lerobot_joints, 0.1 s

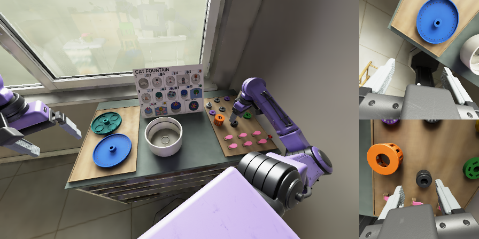R joints 144 122 52 111 -56 -141 48, 321 -560 81, 0 1 -100, 2 -100 -1, 64. L joints 151 35 48 103 -13 -101 78, 453 167 297, 0 0 -100, 0 -100 0, 94. Torso joints 724. Base. Head -32 50. Camera 115 -42 606, 54 -34 -77, -54 -84 0
{"right_j1.pos": 144.1, "right_j2.pos": 122.2, "right_j3.pos": 52.4, "right_j4.pos": 111.0, "right_j5.pos": -55.6, "right_j6.pos": -140.8, "right_j7.pos": 48.3, "right_grip.pos": 68, "left_j1.pos": 151.4, "left_j2.pos": 35.1, "left_j3.pos": 47.9, "left_j4.pos": 102.7, "left_j5.pos": -12.9, "left_j6.pos": -101.2, "left_j7.pos": 77.6, "left_grip.pos": 100, "t1.pos": 724.4, "forward.pos": 0.0, "left.pos": 0.0, "turn_left.pos": 0.0, "pan.pos": -32.5, "tilt.pos": 50.0}

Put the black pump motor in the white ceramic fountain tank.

{"right_j1.pos": 145.8, "right_j2.pos": 124.2, "right_j3.pos": 51.4, "right_j4.pos": 108.5, "right_j5.pos": -59.7, "right_j6.pos": -140.2, "right_j7.pos": 43.4, "right_grip.pos": 68, "left_j1.pos": 151.4, "left_j2.pos": 35.2, "left_j3.pos": 47.9, "left_j4.pos": 102.7, "left_j5.pos": -12.9, "left_j6.pos": -101.2, "left_j7.pos": 77.6, "left_grip.pos": 100, "t1.pos": 724.4, "forward.pos": 0.1, "left.pos": 0.0, "turn_left.pos": 0.0, "pan.pos": -32.4, "tilt.pos": 50.1}
